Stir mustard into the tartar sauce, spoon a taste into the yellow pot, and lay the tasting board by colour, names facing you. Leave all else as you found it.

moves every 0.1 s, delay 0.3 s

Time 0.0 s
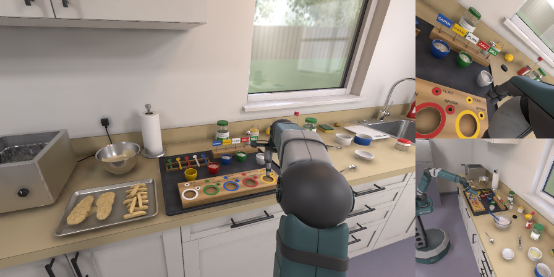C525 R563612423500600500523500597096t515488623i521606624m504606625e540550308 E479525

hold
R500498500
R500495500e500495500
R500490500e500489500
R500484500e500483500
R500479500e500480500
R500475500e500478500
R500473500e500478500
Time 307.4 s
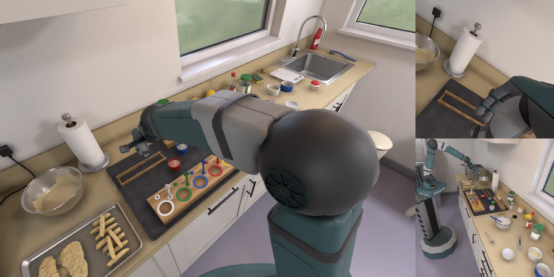C545 R447625358493600495441500581016t515531625i523562625m506562625e526537281 E498544

hold
hold
B500500498
B500500491
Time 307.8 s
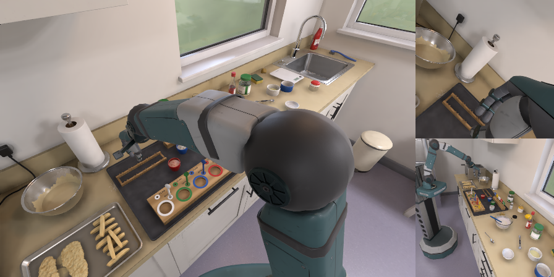C545 R442625357500600500429500570016t515531625i523562625m506562625e523538282 E498544

B500500480
B500500467
R501500501 B500500456
B500500447
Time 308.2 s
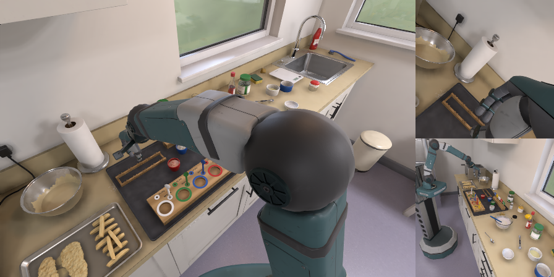C545 R442625357500600500429500570016t515531625i523562625m506562625e523538282 E498544

R501500501 B500500439
B500500432
B500500425
R501500500 B500500420
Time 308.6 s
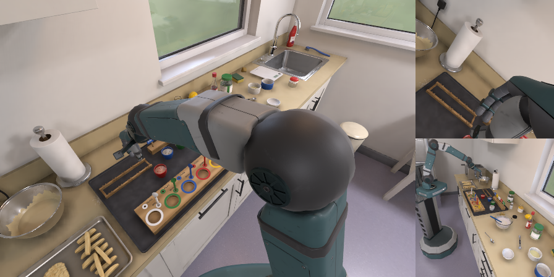C545 R442625357500600500429500571016t515531625i523562625m506562625e523538282 E498544

B500500417
B500500416
B500500416
B500500418
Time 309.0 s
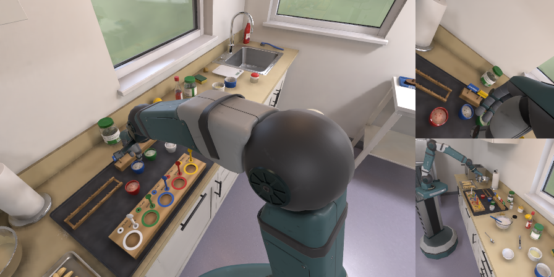C545 R442625357500600500429500571016t515531625i523562625m506562625e523538282 E498544

B500500421
B500500425
B500500431
B500500438
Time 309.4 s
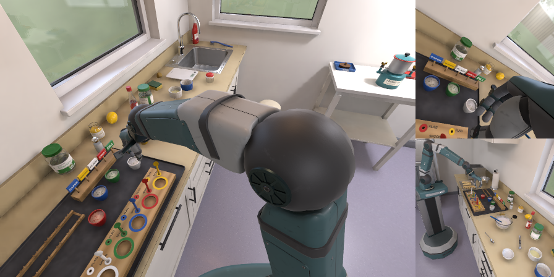C545 R442625357500600500429500571016t515531625i523562625m506562625e523538282 E498544

B500500447
B500500457
R500500500 B500500468
B500500479
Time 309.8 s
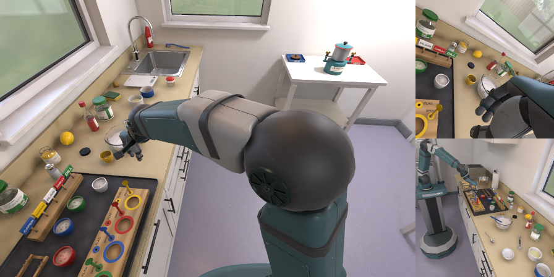C545 R442625357500600500429500571016t515531625i523562625m506562625e523538282 E498544

R500500499 B501500490
R499499499 B507500499
B519500506
B535501511
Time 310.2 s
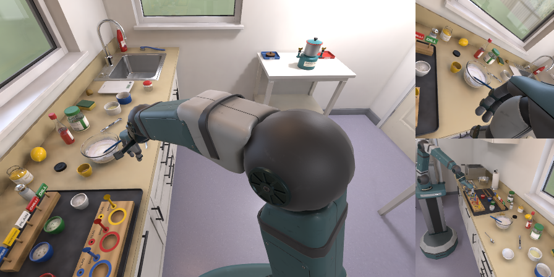C545 R442625357500600500429500571016t515531625i523562625m506562625e523538282 E498544

B548501515
B557501516
B561501516
B560501517
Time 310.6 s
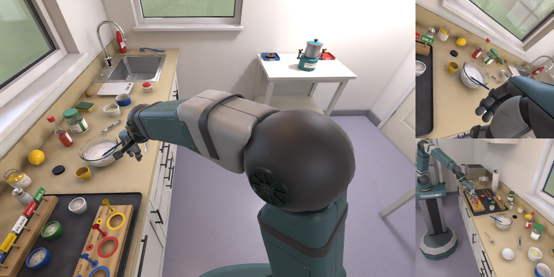C545 R442624357500600501429499570016t515531625i523562625m506562625e523538283 E498545

B553501515
R500500499 B542501512
B527500507
B511500503
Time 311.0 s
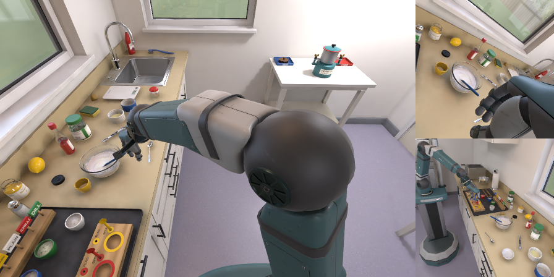C545 R442625357500600500429500570016t515531625i523562625m506562625e523538281 E498544

B502500509
B499500523
R500500499 B500500540
B501500553
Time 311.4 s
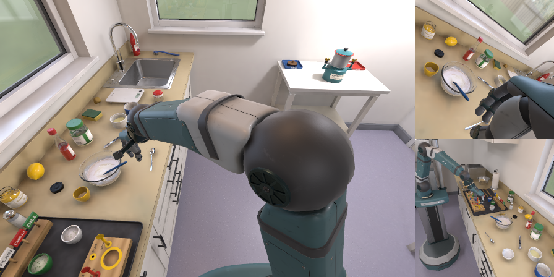C545 R442625357500600500429500570016t515531625i523562625m506562625e523538281 E498544

R499500499 B502500564
B502500571
B502500576
B502500578
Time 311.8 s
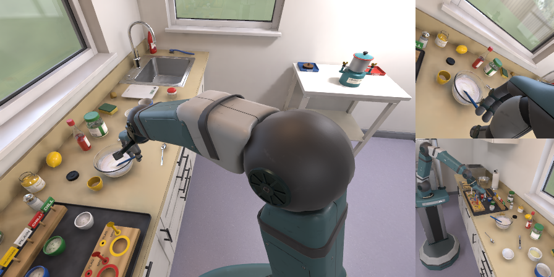C545 R442625357500600500429500570016t515531625i523562625m506562625e523538281 E498544

B502500576
B502500571
B501500562
B501500551
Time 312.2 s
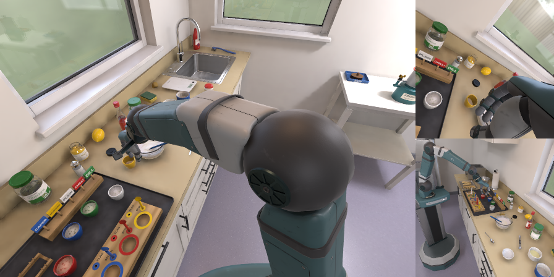C545 R441625357500600500429500570016t515531625i523562625m506562625e523538282 E498544

B501500537
R501499500 B501500522
R501500501
R501500501
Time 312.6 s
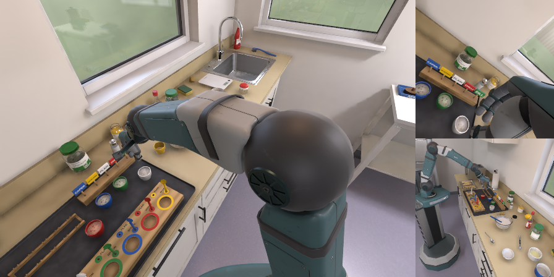C545 R442625357500600500429500570016t515531625i523562625m506562625e523538282 E498544

hold
hold
hold
E505501
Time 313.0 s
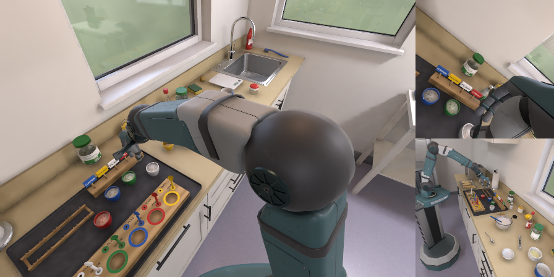C545 R442625357500600500429500570016t515531625i523562625m506562625e523538282 E498544

E526506
E559514
E593523
E617529
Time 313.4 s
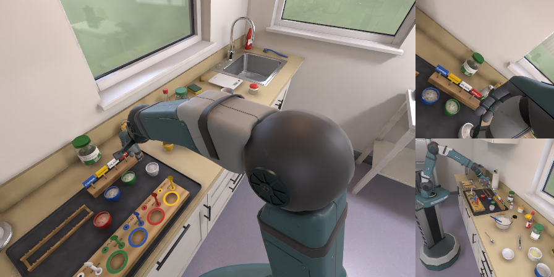C545 R442625357500600500429500571016t515531625i523562625m506562625e523538282 E499545

E624530
E611527
E581520
hold
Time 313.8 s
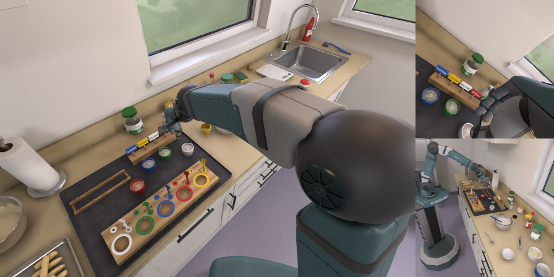C549 R483623370500600500454500589016t515531625i523562625m506562625e538537274 E516549

hold
hold
hold
hold
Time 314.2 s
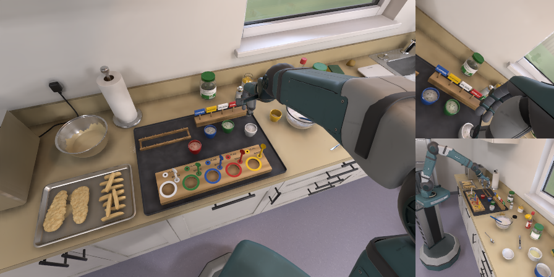C555 R538621368500600500491500600016t515531625i523562625m506562625e552535258 E538554

hold
hold
R505500505500501500500t500488500i500512500m500512500
R510500513500502500500t500476500i500524500m500522500
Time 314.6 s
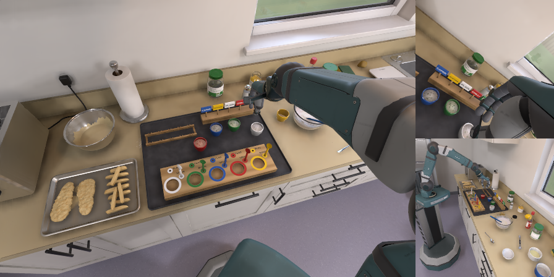C555 R541621367500600500494500600016t515531625i523562625m506562625e552535257 E540555

R517501524500504500500t500476500i500524500m500523500
R523502533500505500500m500516500
R528507538500505500500
R528515537500505500500
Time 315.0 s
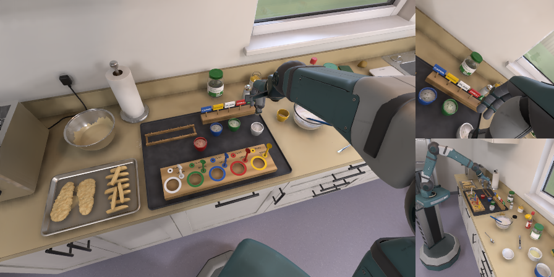C555 R543621369500600500495500600036t515521625i524573626m506573626e553536259 E540555

R524527530501504500500
R517537521501503500500
R510545511
R504550504
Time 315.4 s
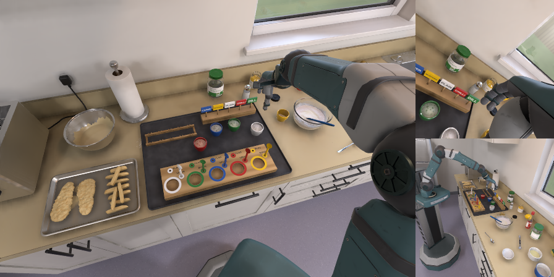C555 R553624383500600500502500600068t515506625i524588625m506588626e555542271 E540555

R501551501
R500548500
R500540500
R500529500
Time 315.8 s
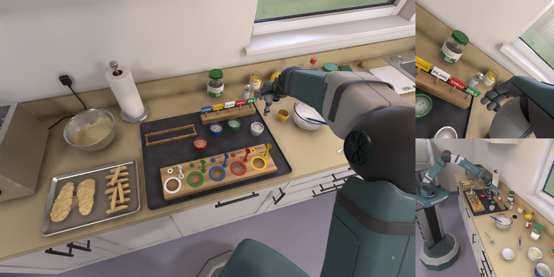C555 R557642389500600500505500600068t515505625i524588625m506588626e557549282 E540555

R500515500
R500505499
hold
hold
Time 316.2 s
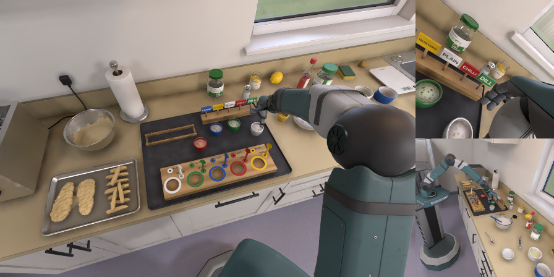C555 R557658390500600500505500600068t515505625i524588625m506588626e557555288 E540555

R501505500
R500511500
R500518499
R500522499
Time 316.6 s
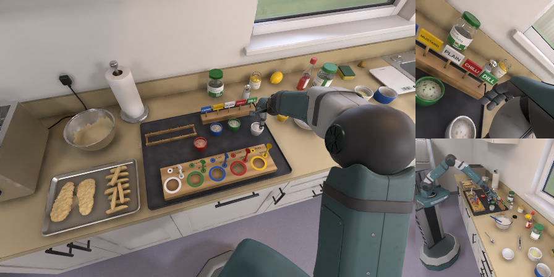C555 R557660390500600501505499600068t515505625i524588625m506588626e557556289 E540555

R500522499
R500520500
R500517500
R500514500
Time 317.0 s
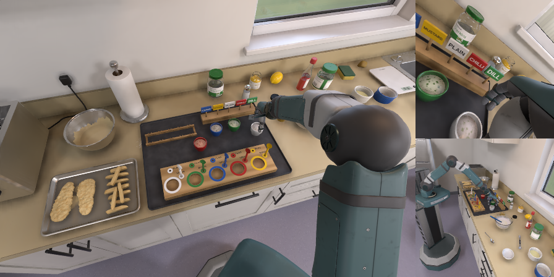C555 R557666389500600500505500600068t515505625i524588625m506588626e557559291 E540555

R500508500
hold
hold
hold
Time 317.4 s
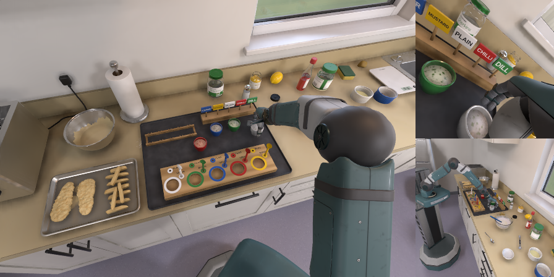C555 R557674389500600500505500600068t515505625i524588625m506588626e557562294 E540555

Rt500504500i500495500m500495500
hold
Rt500504500i500495500m500495500
Rt500504500i500495500m500495500
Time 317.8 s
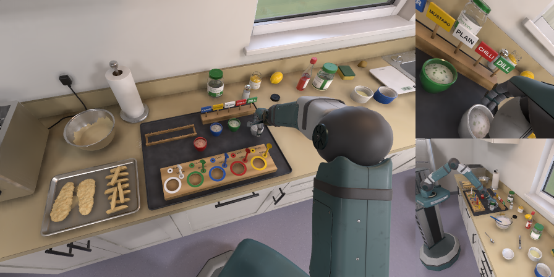C555 R557674389500600500505500600068t515505625i524588625m506588626e557563295 E540555

Rt500504500i500495500m500495500
Rt500504500i500495500m500494500
Rt500504500i500495500m500494500
Rt500499500i500495500m500499500
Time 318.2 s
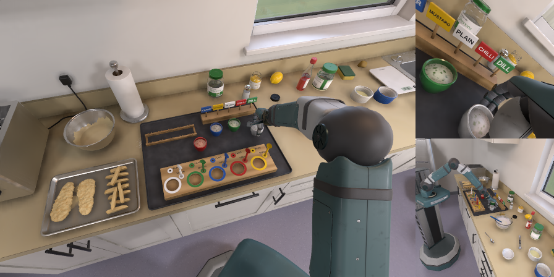C555 R557674389500600500505500600058t515510625i523583625m506583626e557563295 E540555

Rt500501500i501500500m500499499
Rt500506500i500499500m500497499
Rt501511499i500498500m500495499
Rt501512499i499496500m500494499
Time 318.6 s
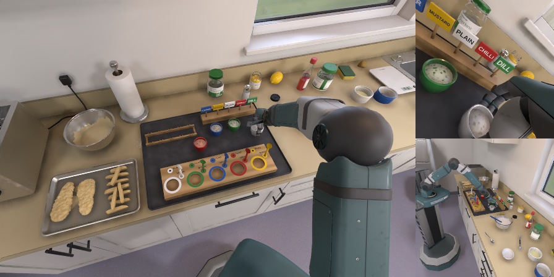C555 R557674389500600500505500600051t515511625i524577625m506578626e557563295 E540555

R500498500t501510499
R500495500t500511499i499494499m500492498
R500486500
R500473499
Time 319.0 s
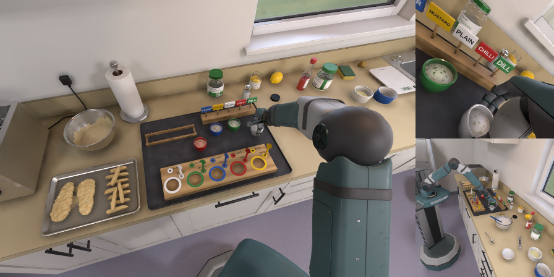C555 R557674389500600500505500600050t515513625i524578626m506578626e557563295 E540555

R501459499
R501450500
R498446499
R494447496500499500500
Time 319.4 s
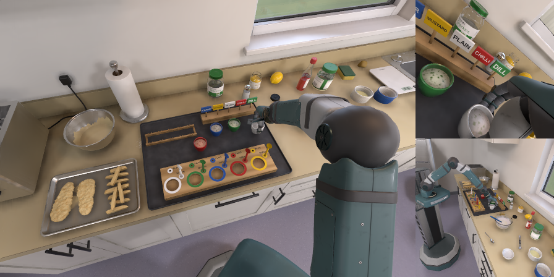C555 R557669389500600500505500600049t515513625i524577625m506577625e557560292 E540555

R486455489500497500500
R475466481500495500500
R466479474499494500500
R459489469499492500500
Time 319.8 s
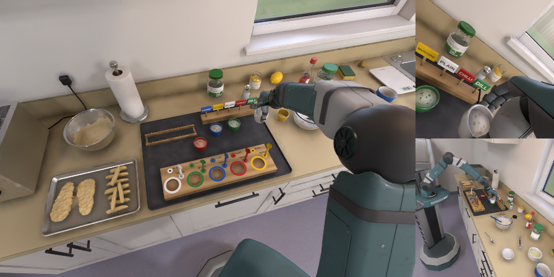C555 R556648389500600501504499600049t515513625i524577625m506577625e556551283 E540555

R455496467500491500500
R453499466500491500500
R453500466499491500500
R453500466499490500500
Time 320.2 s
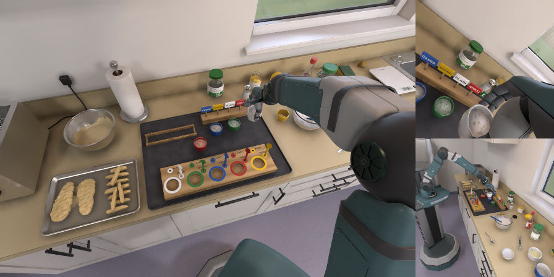C555 R544638379500600500496500600049t515513625i524577625m506577625e552543273 E540555

R453500466500489500500
R452500465500489500500
R452500465500489501500
R452500465499489501500
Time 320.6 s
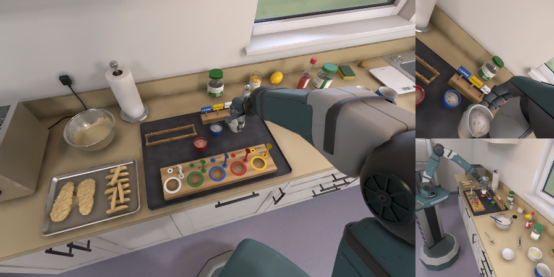C555 R526638365500600501482500598049t515513625i524577625m506577625e548538264 E540555

R452499465499488500500
R452500465499488500500
R451500465500488500500
R451500465500488501500
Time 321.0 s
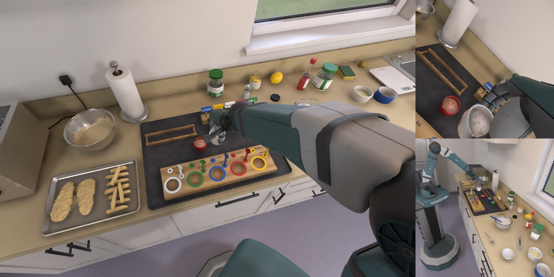C555 R507638351500600501467499594049t515513625i524577625m506577625e544535256 E540555

R452500465500487500500
R453501466500487500500
R457507469499489500500
R464517474499491501500
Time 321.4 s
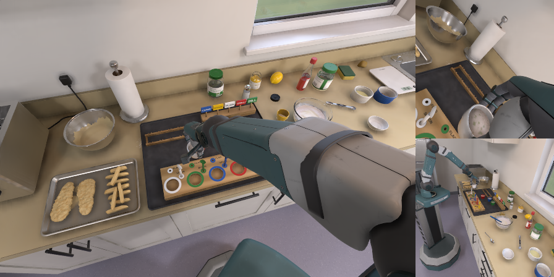C555 R489638337500600501451499587049t515513625i524577625m506577625e541534251 E540555

R474527481500494501500
R485535489
R493539495500499500500
R497540498m500494499
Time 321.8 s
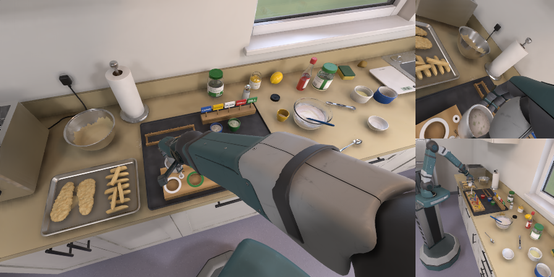C555 R472641325500600500438500578049t515513625i524577625m506577625e536535250 E540555

R499538499500500500500
R500533499
R500523500
R500511500
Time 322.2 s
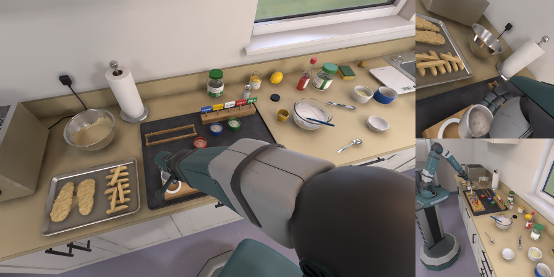C555 R468656323500600500435500576049t515513625i524577625m506577625e529539257 E540555

hold
hold
hold
R500501500
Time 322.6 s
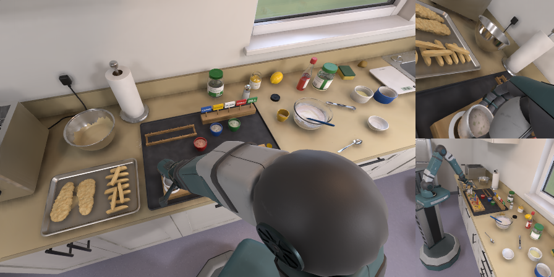C555 R468667322500600500435500576049t515513625i524577625m506577625e524543263 E540555

R500503500
R500506500
R501508500
R501509499
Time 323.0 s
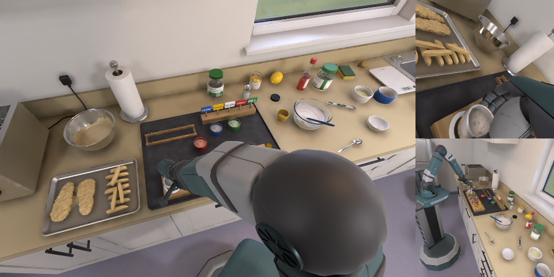C555 R468667322500600500435500576049t515513625i524577625m506577625e524543263 E540555

R500507499
R500504500
R500501500
hold
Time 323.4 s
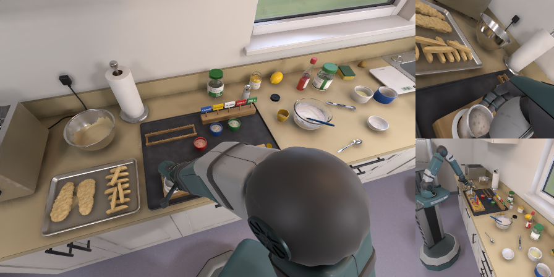C555 R468670322500600500435500576049t515513625i524577625m506577625e523545264 E540555

hold
hold
Rt499509499i500496499m500495499
Rt500503500i500499500m500498500
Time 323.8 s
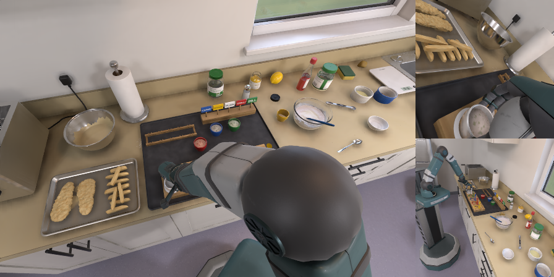C555 R468671322500600500435500576049t515513625i524577625m506577625e522545265 E540555

Rt500499500i500501500m500501500
Rt500497500i500503500m500503500
Rt500495500i500505500m500505500
Rt500491500i500511500m500511500
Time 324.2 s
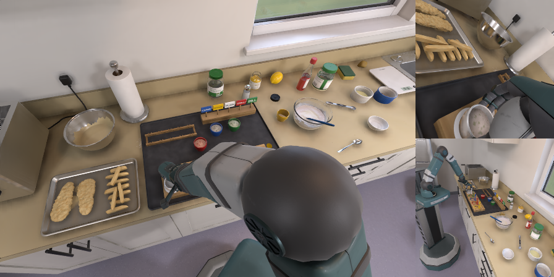C555 R468671322500600500435500576050t515512625i524577625m506577626e522545265 E540555

Rt500495500i500509500m500509500
Ri500505500m500505500
R500499500t500501500
R500494500
